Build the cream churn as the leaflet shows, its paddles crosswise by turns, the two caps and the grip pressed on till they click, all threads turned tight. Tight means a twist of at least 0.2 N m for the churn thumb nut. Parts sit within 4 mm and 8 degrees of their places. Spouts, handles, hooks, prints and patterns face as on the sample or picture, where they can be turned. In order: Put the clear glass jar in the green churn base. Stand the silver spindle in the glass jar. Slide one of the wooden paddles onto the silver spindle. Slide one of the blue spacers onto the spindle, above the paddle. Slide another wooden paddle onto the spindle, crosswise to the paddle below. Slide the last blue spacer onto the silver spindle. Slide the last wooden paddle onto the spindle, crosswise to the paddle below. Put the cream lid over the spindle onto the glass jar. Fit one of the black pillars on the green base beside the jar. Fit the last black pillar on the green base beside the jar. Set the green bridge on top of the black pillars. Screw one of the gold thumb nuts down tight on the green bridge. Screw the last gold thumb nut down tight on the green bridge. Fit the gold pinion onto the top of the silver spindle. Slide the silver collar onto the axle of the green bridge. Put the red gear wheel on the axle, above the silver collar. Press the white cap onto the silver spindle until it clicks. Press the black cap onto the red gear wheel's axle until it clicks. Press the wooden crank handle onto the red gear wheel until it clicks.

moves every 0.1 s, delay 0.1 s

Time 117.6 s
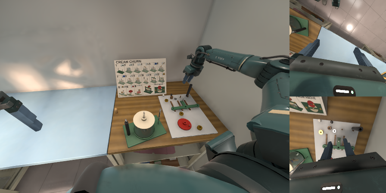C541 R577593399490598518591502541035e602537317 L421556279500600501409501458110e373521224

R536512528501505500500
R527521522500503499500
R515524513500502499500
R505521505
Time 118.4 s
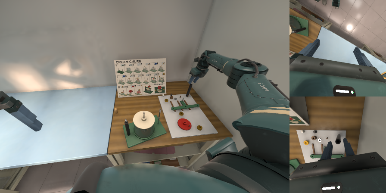C541 R594603411491598520594502533035e589543327 L421556279500600501409501458110e372521224

hold
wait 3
R500507500
R500513500
R500518500
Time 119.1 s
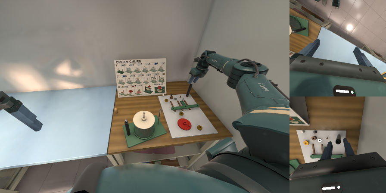C541 R594604411492598520594501533035e589543327 L421556279500600501409501458110e373521224

R500518500
R501517500
R500514500
R500508500
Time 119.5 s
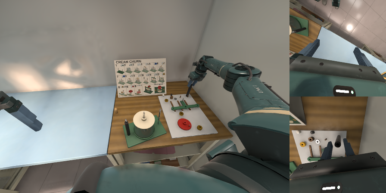C541 R594611411492598520594501533035e587547327 L421556279500600501409501458110e373521224

hold
hold
hold
R500500500500500500465
hold
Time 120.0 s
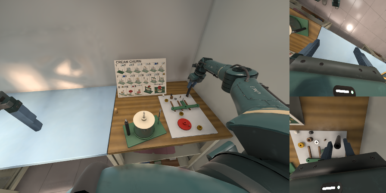C541 R594613411492598520594501533035e586548328 L421556279500600501409501458110e373521224

hold
hold
hold
hold
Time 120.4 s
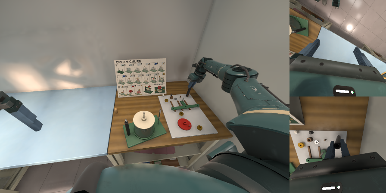C541 R594613411492598520594501533019e586548328 L421556279500600501409501458110e373521224

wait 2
R500491500
R500481500
R499468499
R495462496
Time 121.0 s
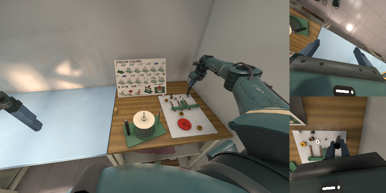C541 R594609411492598520594501533018e587546327 L421556279500600501409501458110e373521224

R487463487
R479469477
R472476469e533485473
R466481464
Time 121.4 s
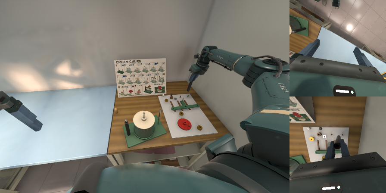C541 R589595406492598520594501533018e597538321 L421556279500600501409501458110e373521224

R462484460
R462485459
R461485459
R461485459
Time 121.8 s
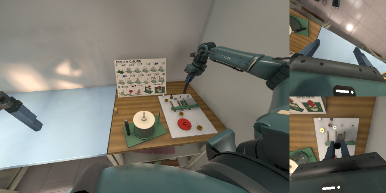C541 R574588391492598520594501533018e608536311 L421556279500600501409501458110e373521224

R461485459499499500500
R461485459
R461485460
R461485459
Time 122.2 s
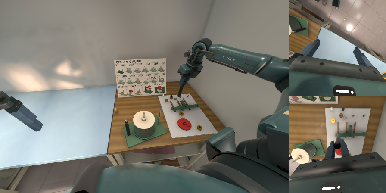C541 R559582374493598519594500534018e611536307 L421556279500600501409501458110e373521224

R461485459
R461484460500499501500e492489507
R461484460
R461484459
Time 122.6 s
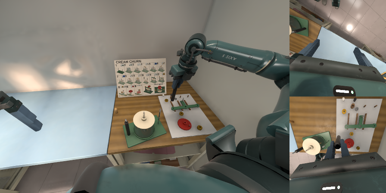C541 R541574355492598520594501534018e610533309 L421556279500600501409501458110e373521224

R463487460
R464489462
R472496471
R484508483
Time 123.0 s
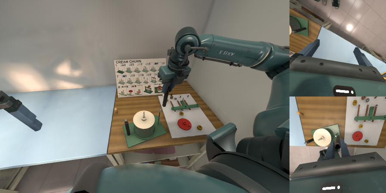C541 R526569339492598520594500535018e603528315 L421555279500600501409501458110e373521224

R494512493
R499507499
hold
hold
